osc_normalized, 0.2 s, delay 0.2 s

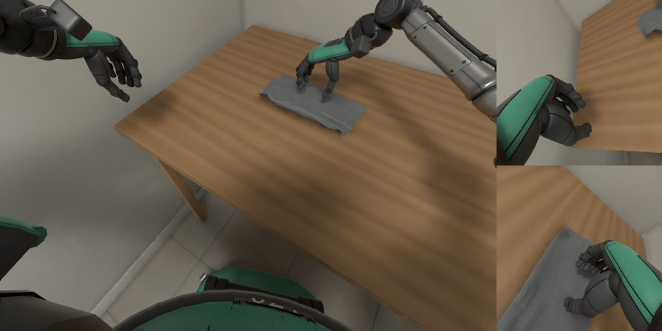R 637 -56 909, 0 1 -100, 43 90 1, 54, tips 15 12 124, 21 81 125, 4 81 125, -12 82 121, -27 83 109. L 436 332 1010, 8 -1 -100, -100 0 -8, 26, tips 15 -26 124, 21 -68 125, 4 -67 125, -13 -68 122, -28 -70 109. Base. Head 11 49. Camera 139 16 1260, 53 13 -84, 20 -98 -3

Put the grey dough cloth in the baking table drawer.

[-0.002, 0.005, -0.019, 0.000, 0.000, 0.000, -0.21, 0.000, -0.012, 0.000, 0.000, 0.011, 0.000, 0.000, 0.016, 0.000, 0.000, 0.016, 0.000, 0.000, 0.018, 0.000, 0.000, 0.000, 0.000, 0.000, 0.000, 0.000, 0.46, 0.000, 0.000, 0.000, 0.000, 0.000, 0.000, 0.000, 0.000, 0.000, 0.000, 0.000, 0.000, 0.000, 0.000, 0.000, 0.000, 0.000, 0.000, 0.000, 0.000]
